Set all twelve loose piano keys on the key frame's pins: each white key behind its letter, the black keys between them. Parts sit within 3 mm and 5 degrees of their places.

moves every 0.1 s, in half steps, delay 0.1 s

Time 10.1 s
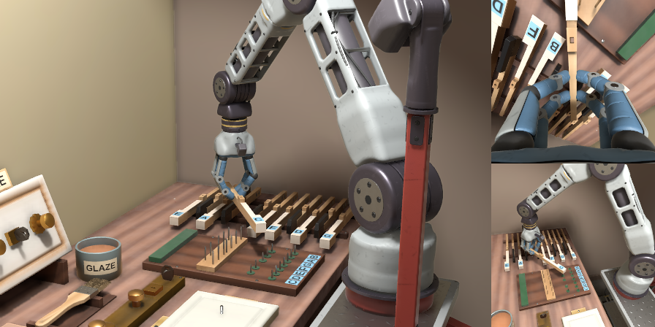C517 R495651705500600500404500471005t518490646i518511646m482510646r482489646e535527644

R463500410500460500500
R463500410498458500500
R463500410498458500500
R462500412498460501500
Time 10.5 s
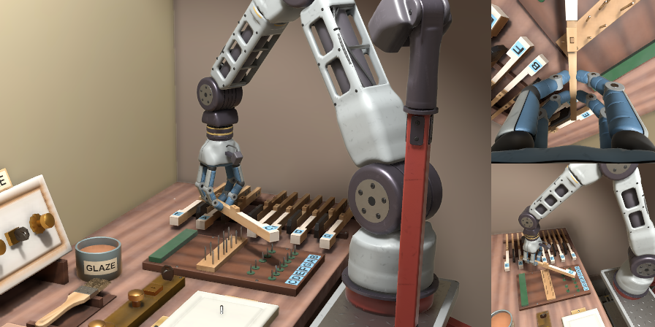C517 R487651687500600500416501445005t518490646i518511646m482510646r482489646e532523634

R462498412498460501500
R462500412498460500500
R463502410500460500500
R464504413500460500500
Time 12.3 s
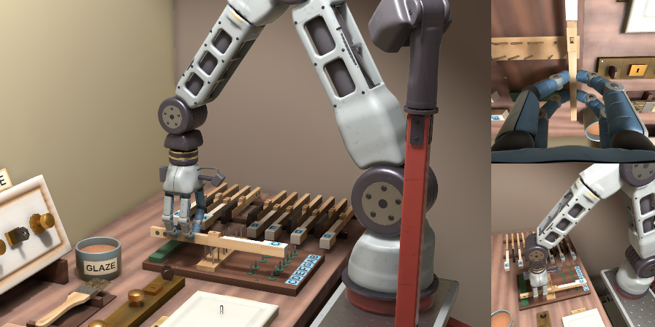C517 R470655649501600500462500407005t518490646i518511646m482510646r482489646e525521618

R496508501
R498508500
R500508500
R500508500
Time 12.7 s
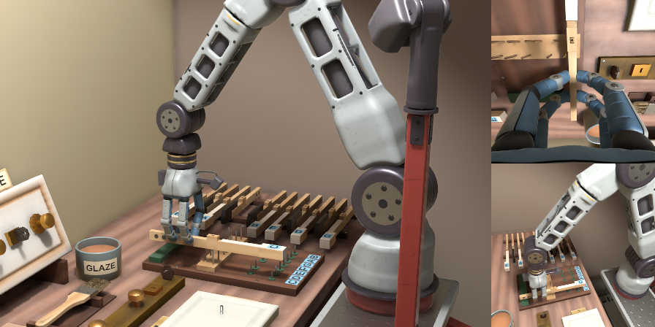C517 R470656649501600499462500407005t518490646i518511646m482510646r482489646e524521619

R500510500
R500512500
R500512500
R500512500
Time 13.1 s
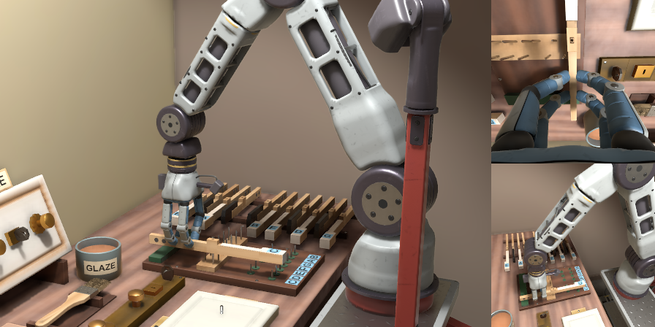C517 R470658649501600500462500407005t518490646i518511646m482510646r482489646e522522619

R500512500
R500512500
R500510500
R502512500
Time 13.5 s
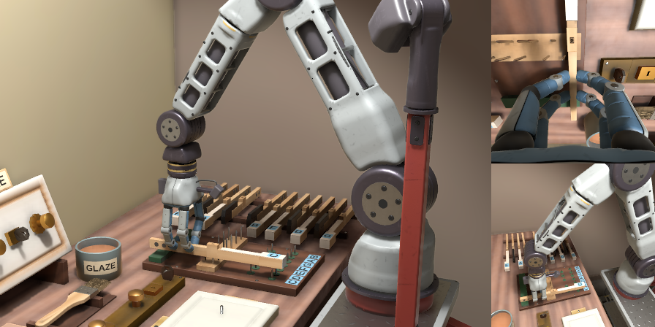C517 R470661649501600500462500407005t518490646i518511646m482510646r482489646e521523620

R502512500
R500512500
R500512500
R500510500
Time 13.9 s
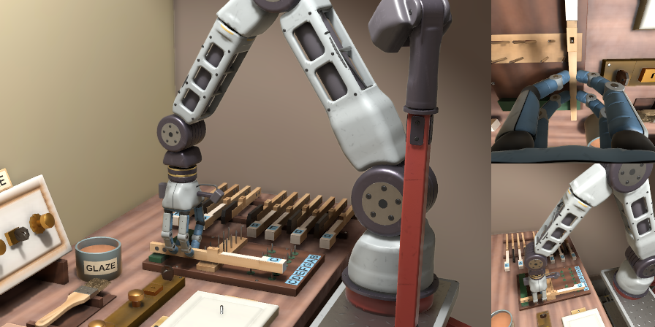C517 R470663649501600499462500407005t518490646i518511646m482510646r482489646e519524621

R500506500
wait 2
Rt500516492i500478488m500479489r500523488
Rt500507497i500489496m500490496r500511496
Rt500499500i500500501m500499500r500500501
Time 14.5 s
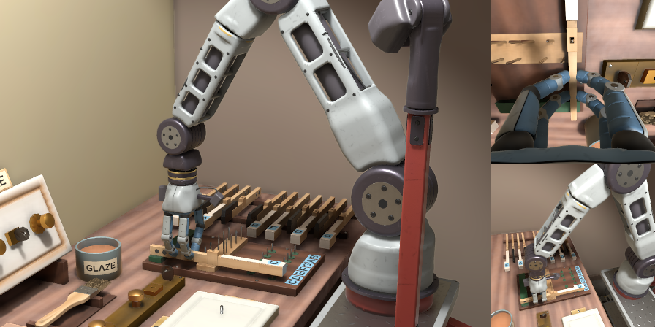C517 R470665649501600500462500407005t518490646i518511646m482510646r482489646e518525622

Ri500501500m500501500r500499500
hold
Rt500500499i500500499m500500499r500500499
Rt500498499i500501499m500501499r500499499
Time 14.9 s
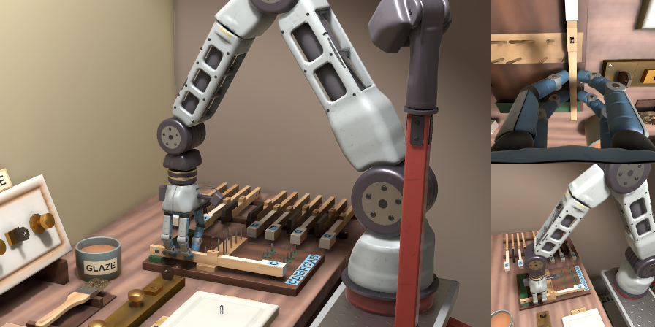C517 R470665649501600500462500407010t518487646i518513647m482513646r482487647e518525622

Rt500497499i500502499m500502499r500497499
Rt500498500m500502500
Ri500502500r500498500
Rm500501501
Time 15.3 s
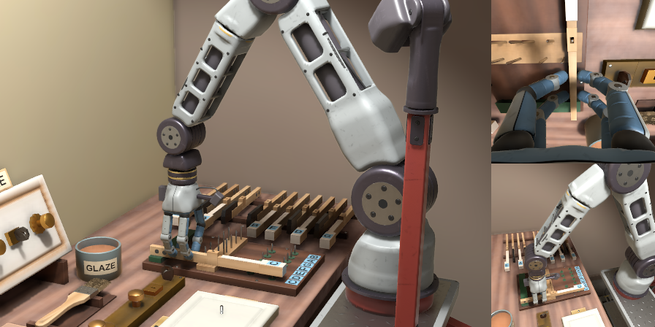C517 R470665649501600499462500407015t518484647i518515646m482516647r482484647e518525622

Rt500499501m500501501
Rr500500501
Rm500501500
hold
Rt500501500i500501501m500499500
R500492500t500502499i500499500m500497499r500503499
R500478500t500506498i500493498m500492497r500508497
R510464511500506500500t500501500i500499500m500499500r500501500
R525458525500514500500
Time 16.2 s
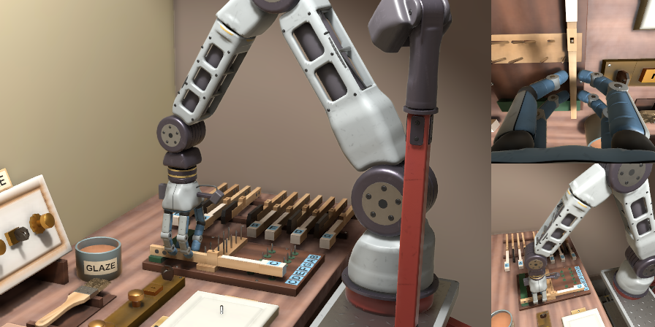C517 R470663649501600499462500407012t518486646i518514646m482513646r482487646e520524621

R545460544500524500500
R559466560500532500500m500502501
R569480571500538500500
R572492574500540500500
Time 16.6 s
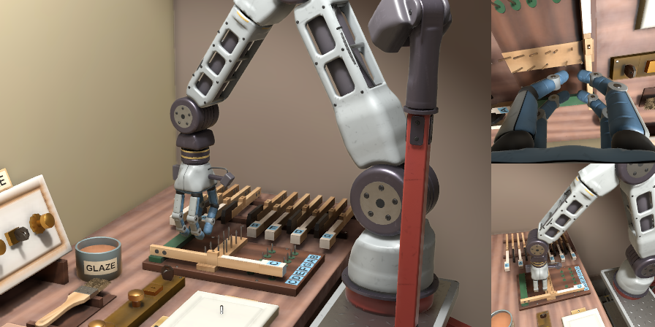C517 R478655657500600499449500414012t518486647i518514646m482514646r482486647e529520621

R572498574502540500500
R574500574502540499500
R574500574500540498500
R572502574500540500500
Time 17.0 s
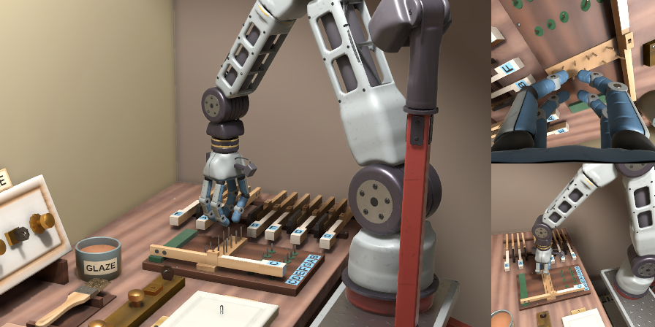C517 R493653672500600500427500432013t518486647i518514646m482514647r482486647e536519627

R572500574500542500500
R572500574500542498500
R572500576500540498500
R572500574502540499500
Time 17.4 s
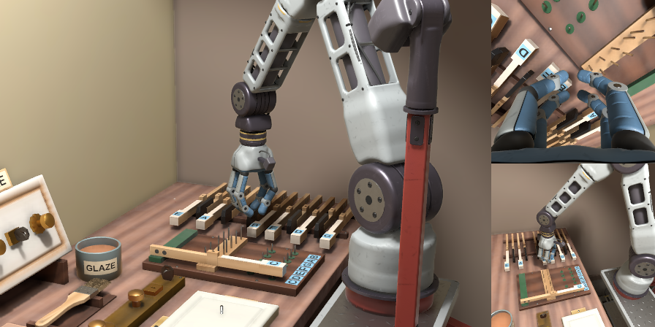C517 R508654687500600499410499456013t518486647i518514646m482514647r482486647e542520634

R574500576502540499500
R574500574500540500500
R572500576500540500500
R572500574500540498500
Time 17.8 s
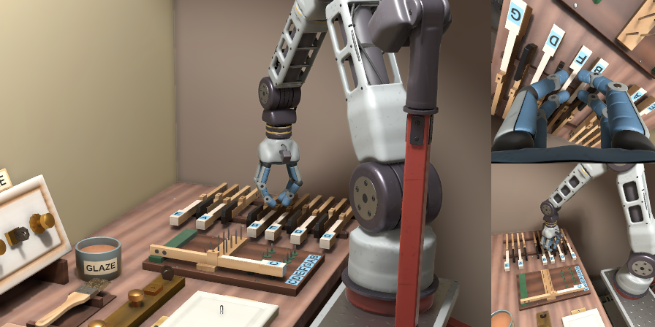C517 R523654703500600499401499483013t518486647i518514646m482514647r482486647e548522642

R572504576502540499500
R574506574502542499500
R572516574500540500500
R569524571500538500500
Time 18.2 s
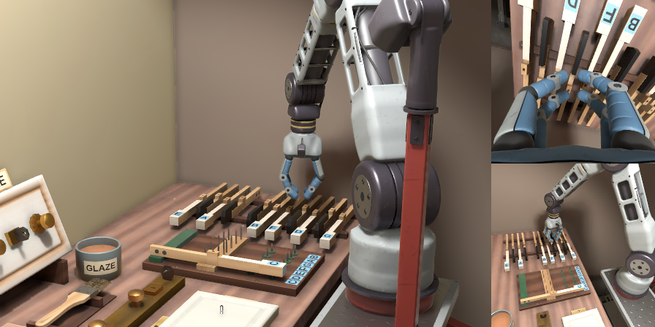C517 R538654718500600500401500512013t518486647i518514646m482514647r482486647e554526651

R559530562500534500500
R548530547502526499500
R528526530502516499500
R512516511
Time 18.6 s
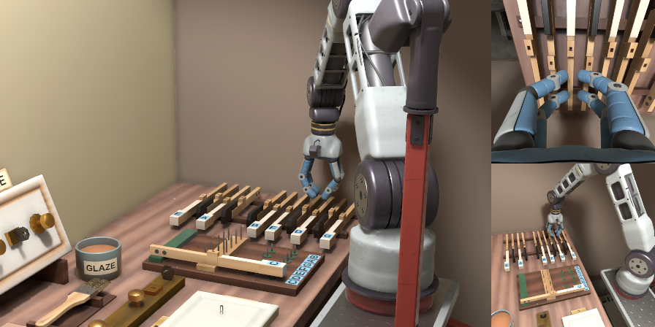C517 R550660731500600500406500535013t518486647i518514646m482514647r482486647e560533661

R501508502
R500504500
hold
R500502500
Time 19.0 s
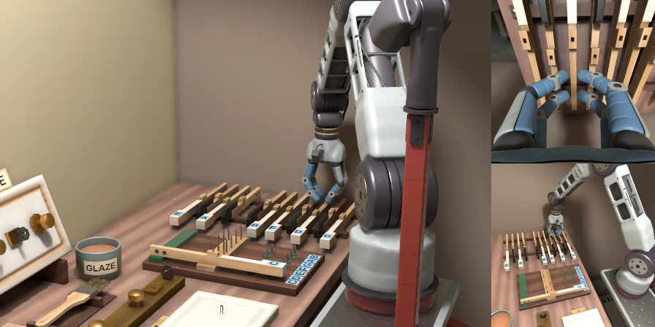C517 R552662732500600500407500538013t518486647i518514646m482514647r482486647e560534663

hold
hold
hold
R498510500
R500520500
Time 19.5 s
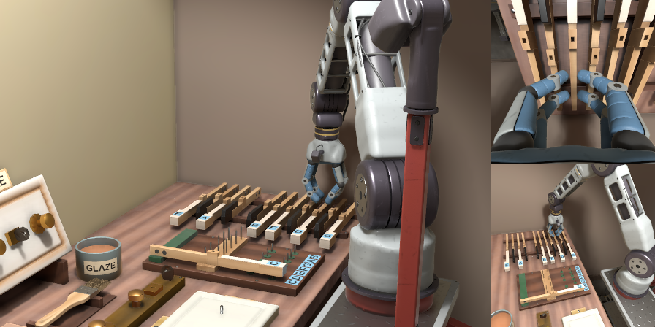C517 R552663732500600500407500538013t518486647i518514646m482514647r482486647e560535663

R500526500
R500522500
R500518500
R500512500
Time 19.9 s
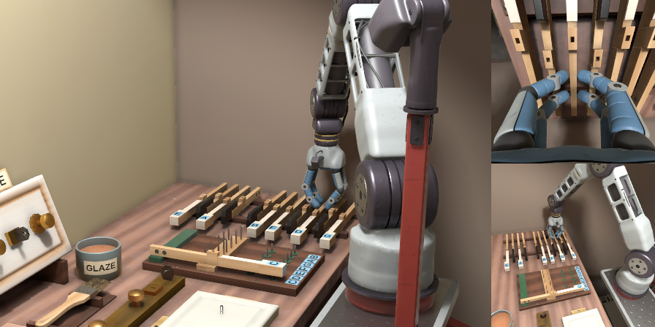C517 R552667732500600500407500538013t518486647i518514646m482514647r482486647e560536665

R500506500
R500504500
R500502500
hold
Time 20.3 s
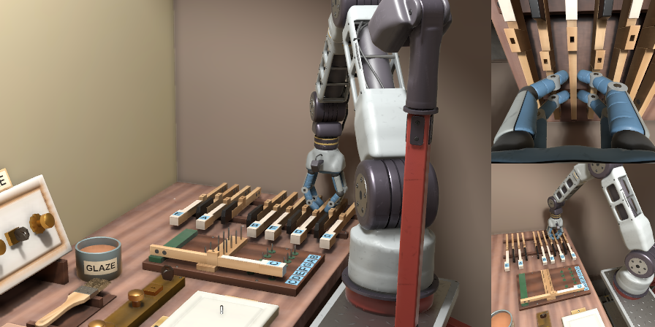C517 R552669732500600500407500538013t518486647i518514646m482514647r482486647e560537666

hold
Rt500503500i500497500m500496500r500503500
Rt500505500i500496500m500495500r500505500
Rt500505500i500495500m500494500
Rt500501499i500499499m500498499r500502499
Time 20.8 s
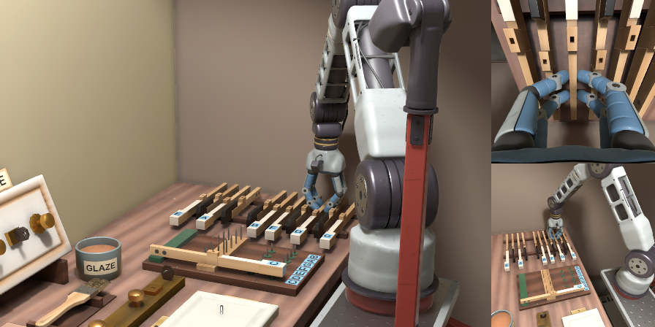C517 R552669732500600500407500538009t518488647i518513647m482512647r482488647e560537666

Rt500507496i500489495m500488494r500511495
Rt500514493i500480490m500479489r500520490
Rt500518491i500474487m500473486r500526486
Ri500476487m500475486
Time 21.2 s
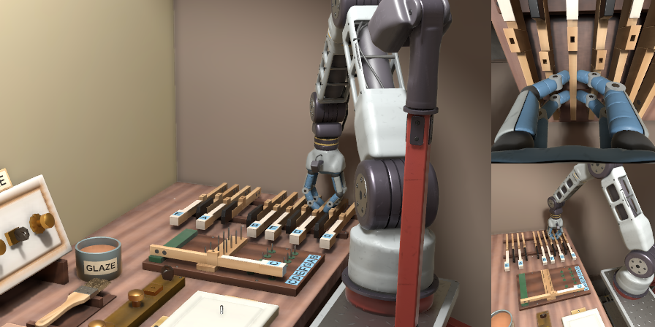C517 R552669732500600500407500538005t518490646i518511646m482510646r482489646e560537666

R500496500
R500490500m500475487
R500476500
R500462500
R492452492500496500500
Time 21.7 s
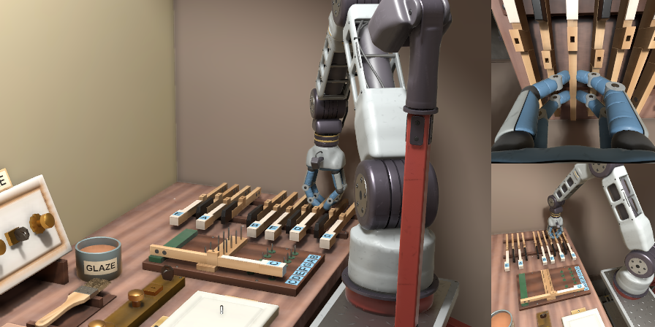C517 R552665732500600500407500538005t518490646i518511646m482510646r482489646e560536665

R478446480498488500500
R462446464498478500500
R445456447498468500500
R435468436500462500500
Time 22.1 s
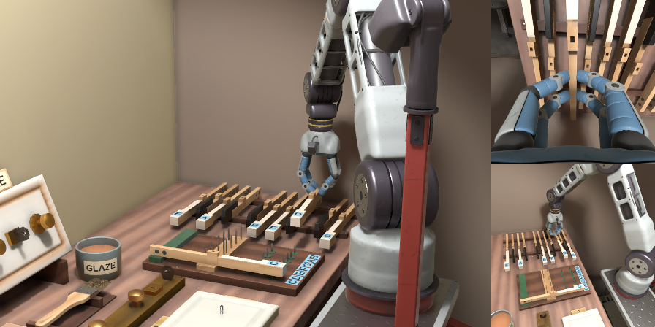C517 R546655727500600500404500528005t518490646i518511646m482510646r482489646e558530658

R431478431500460502500
R429486431500460502500
R429496431498460500500
R429500431498460500500
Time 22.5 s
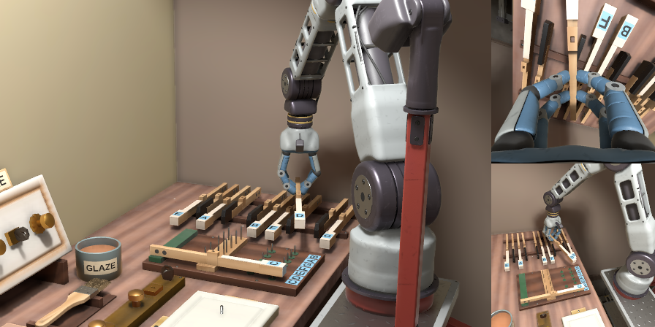C517 R532651713500600500400500500005t518490646i518511646m482510646r482489646e553524647

R431500431498460500500
R429500431500458502500
R429500431500458502500
R429500431500460502500
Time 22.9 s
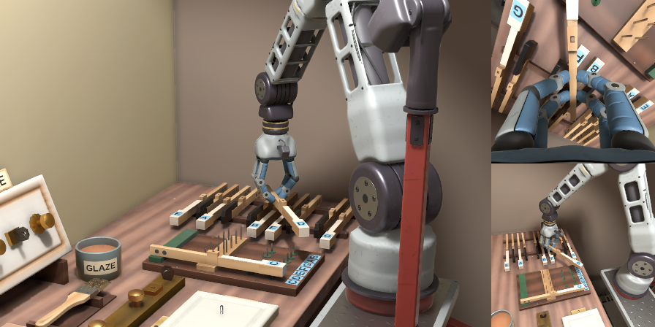C517 R516651697500600500405500467005t518490646i518511646m482510646r482489646e546520637

R431500431498460500500
R430498433498460500500
R431500431498460500500
R429500431500460502500
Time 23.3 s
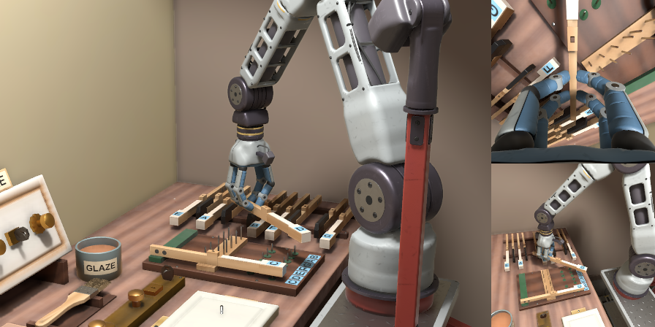C517 R503651685501600500416500445005t518490646i518511646m482510646r482489646e542519632

R429500431500458502500
R428500433500458500500
R428502433498460500500
R430504433498460500500
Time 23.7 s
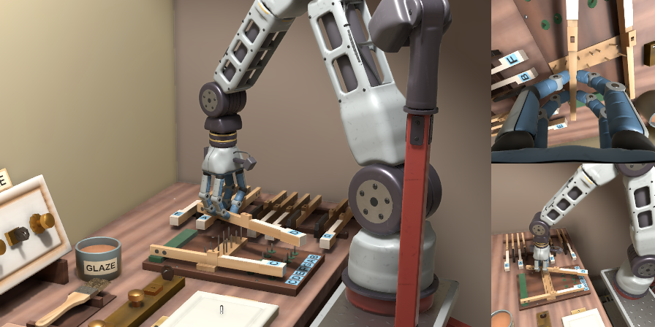C517 R488651671501600500436501423005t518490646i518511646m482510646r482489646e536519626

R432508434498460501500
R438510441500466502500
R452510453500474500500
R468508469500482500500
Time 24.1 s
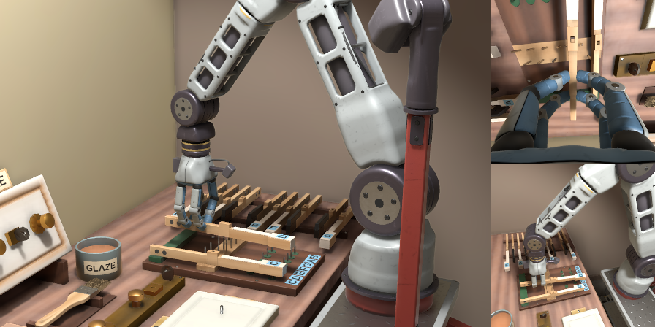C517 R475653658501600500458500409005t518490646i518511646m482510646r482489646e529520622

R485508486
R497508497
hold
R502504500
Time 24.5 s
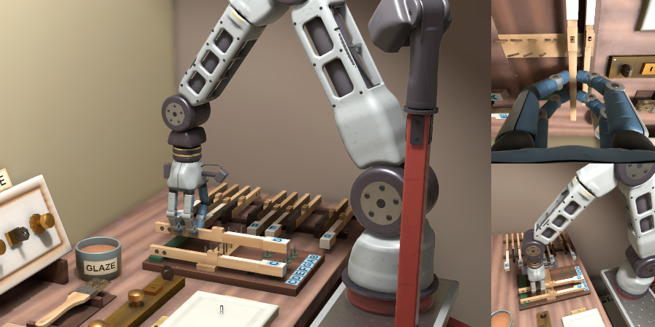C517 R472654655501600500463500407005t518490646i518511646m482510646r482489646e526521621

hold
hold
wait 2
R500504500500498500500
R500508500
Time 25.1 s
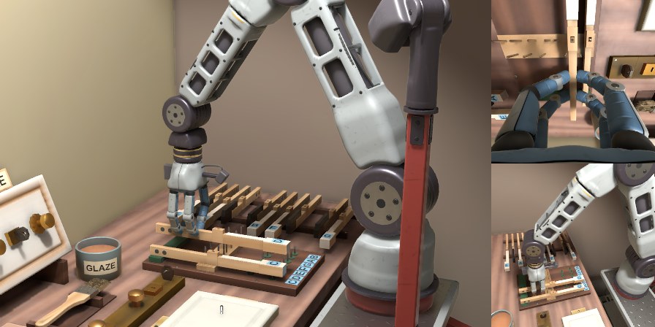C517 R472655655501600500463500407005t518490646i518511646m482510646r482489646e525521621

R500510500498498500500
R500506500
R500508502
R500510500
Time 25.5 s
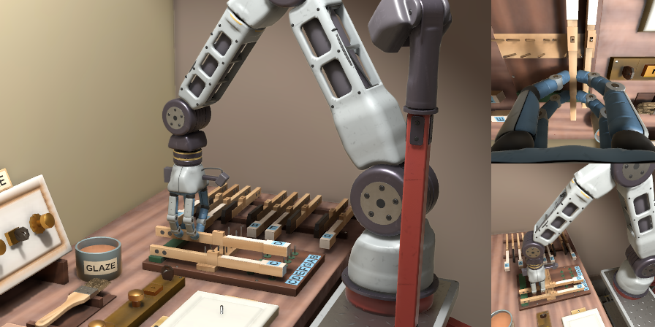C517 R472657655501600499464499407005t518490646i518511646m482510646r482489646e524522622

R500512500
R500510500
R500512500502500500500
R502512500
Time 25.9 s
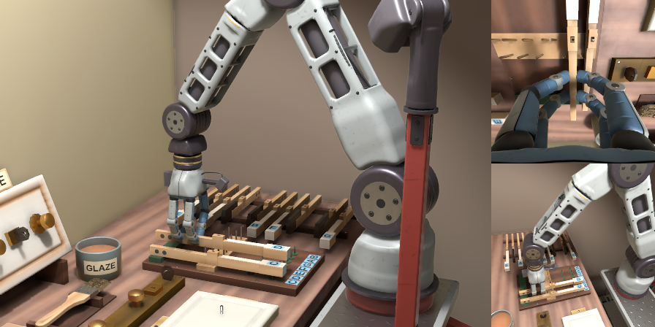C517 R472659655501600499464499407005t518490646i518511646m482510646r482489646e523523623

R502512500501500502500
R500512500
R500512500501500502500
R500512500501500502500
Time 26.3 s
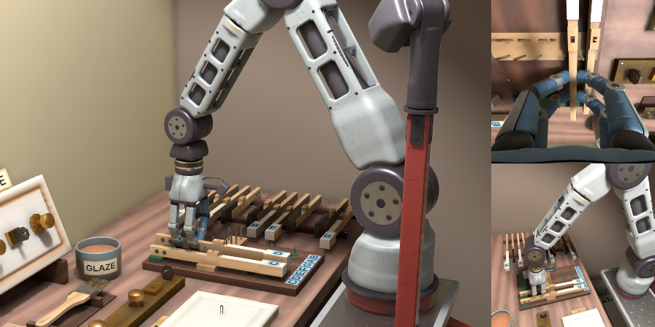C517 R472662655499600500464500407005t518490646i518511646m482510646r482489646e522524623

hold
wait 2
R500500500t500510496i500485494m500485494r500516493
Rt500502499i500497499m500497499r500503499
Rt500499500i500501500m500501500r500499500
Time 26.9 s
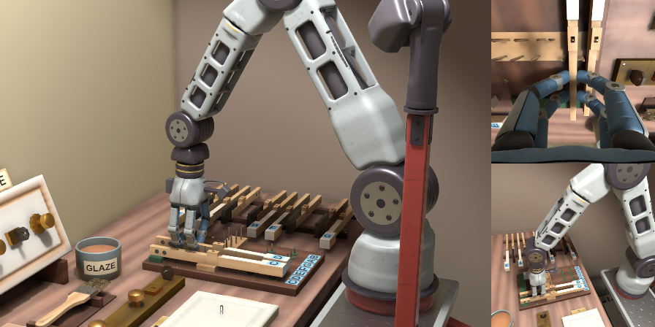C517 R472663655498600501464500407006t518489646i518511646m482511646r482489646e522524624

hold
Rt500499499i500500499m500500499
Ri500500499m500500499r500499500
Rt500498500i500502500m500502500r500498500
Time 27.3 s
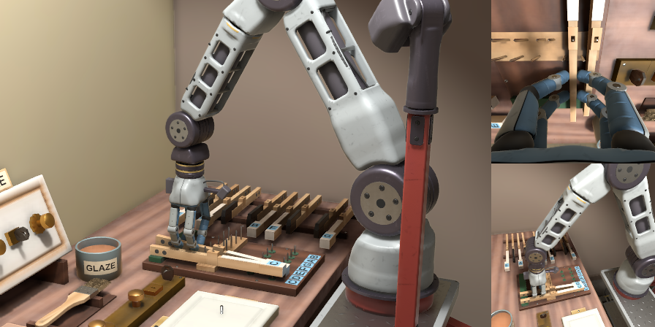C517 R472663655498600501464500407010t518488646i518513646m482512647r482487647e522524624

Ri500502500m500502500
hold
Rt500499500m500502500r500499500
Rt500499500
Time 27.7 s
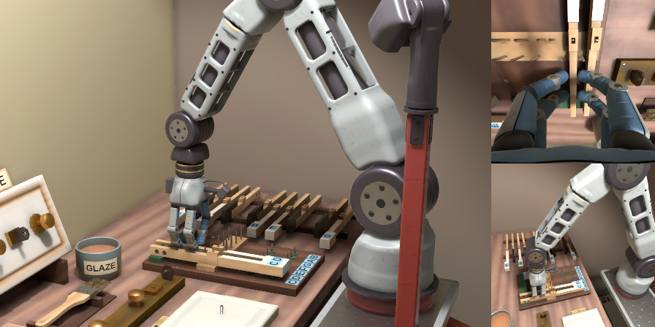C517 R472663655498600501464500407013t518486646i518515646m482514646r482485647e522524624

Rt500499500r500499500
hold
R500496500t500500501i500499501m500499501r500501500
R502488500t500502499i500496499m500495498r500505498
R502476507500502500500t500500501i500501500m500500501r500501500
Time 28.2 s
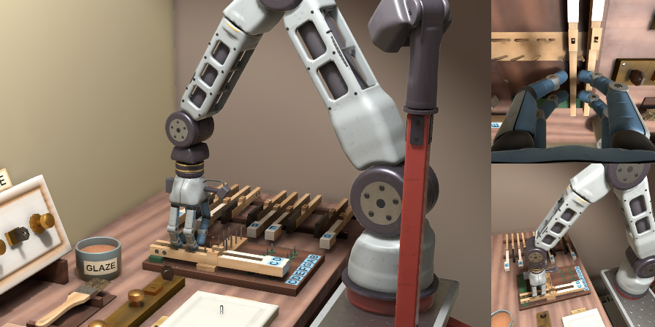C517 R472662655498600501464500407014t518485646i518515646m482515647r482485647e522524624

R502466523500510500500t500501500i500500501m500501500
R503464546500520500500t500500501i500501501m500502501
R505470569500530500500
R506480584500536500500
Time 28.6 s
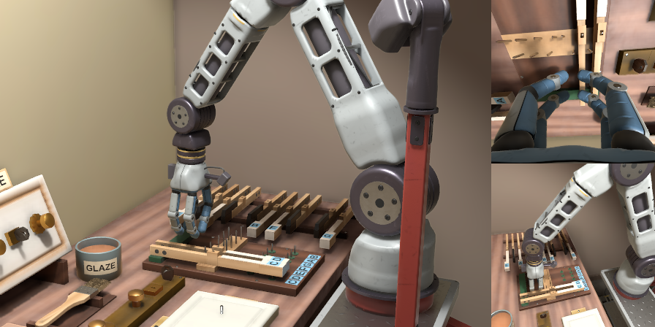C517 R473656662498600501455500411013t518486647i518515647m482515647r482486646e525522623

R508490593500540500500
R507496595500542500500
R507500595500542500500
R507500595500540500500
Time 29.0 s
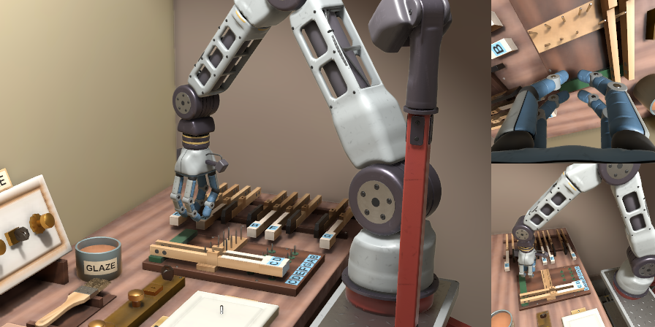C517 R475654680499600501432500427013t518486647i518515647m482515647r482486646e526525632

R509500595500540498500
R507500595500540498500
R507502595500542500500
R507500595500542500500
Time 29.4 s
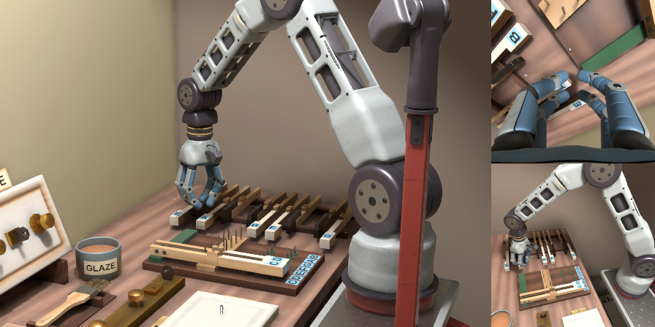C517 R476654702500600500412500452013t518486647i518515647m482515647r482486646e525532645

R507500595500540500500
R507500595500540500500
R509500595500540500500
R507500595502542500500
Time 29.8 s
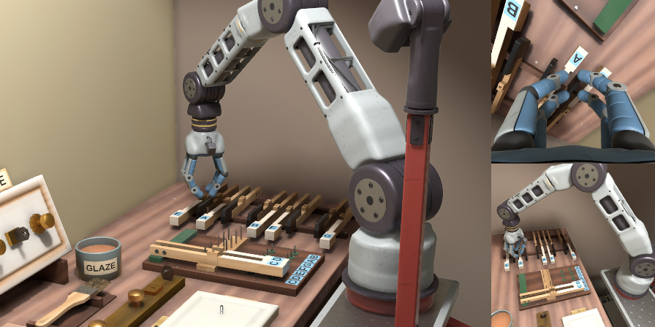C517 R478654719500600500403500476013t518486647i518515647m482515647r482486646e525538653

R507500595502542500500
R507500595500540500500
R509506597500540500500
R507512595500540500500
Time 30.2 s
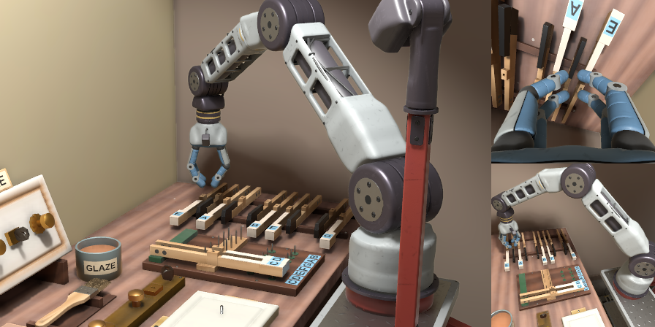C517 R480654738500600500400500505013t518486647i518515647m482515647r482486646e524548664

R508520593500540500500
R506528584500536500500
R506532567502530500500
R503528546502520500500
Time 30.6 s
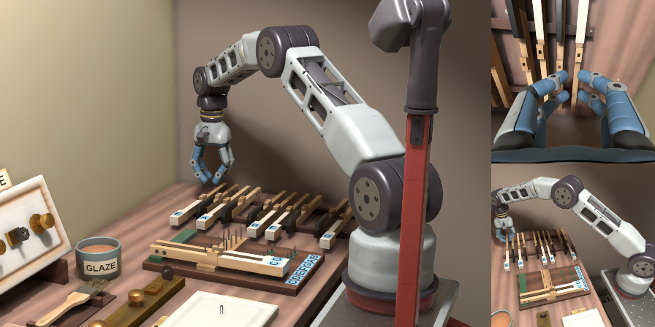C517 R481658756500600499405500531013t518486647i518515647m482515647r482486646e524564676

R502518523502510500500
R500512508
R500506500
hold
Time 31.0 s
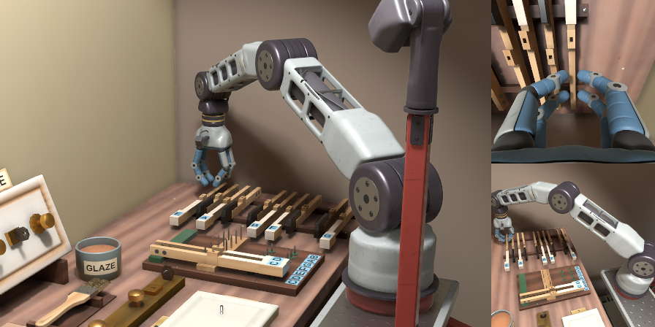C517 R482662761500600500407500538013t518486647i518515647m482515647r482486646e524571680

hold
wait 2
R500512500
R502522499
R502528499
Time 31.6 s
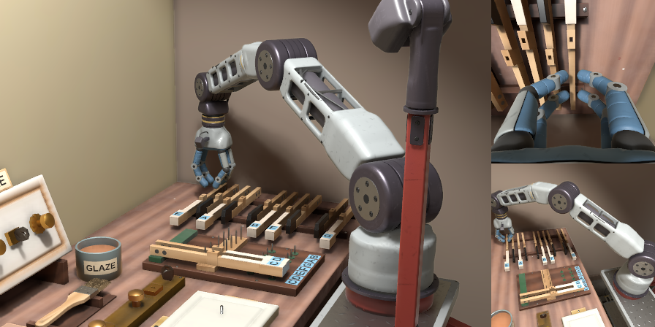C517 R482664761500600500407500538013t518486647i518515647m482515647r482486646e523572680

R502522500
R500518502
R500512500
hold
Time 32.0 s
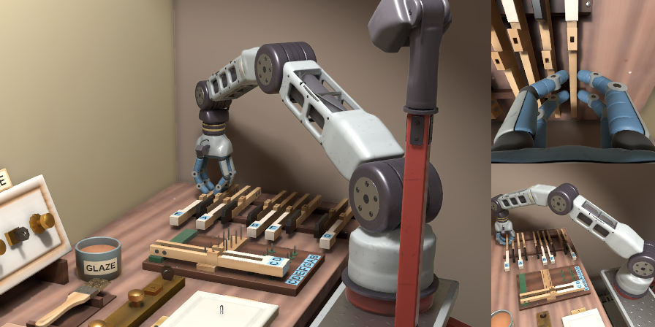C517 R482668761500600500407500538013t518486647i518515647m482515647r482486646e523574681

R500504500
hold
hold
hold
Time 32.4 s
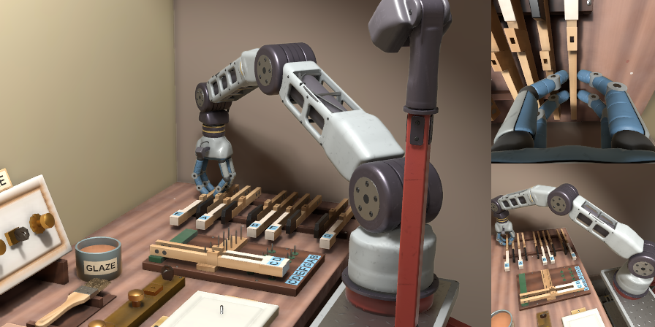C517 R482669761500600500407500538013t518486647i518515647m482515647r482486646e523574681

Rt500503500i500498500m500498500r500501500
Rt500506500i500495500m500495500r500505500
Ri500495500m500495500
Rt500501500i500499500m500495500r500505500
Rt500505498i500493497m500494498r500505498
Rt500512494i500483492m500484492r500515493
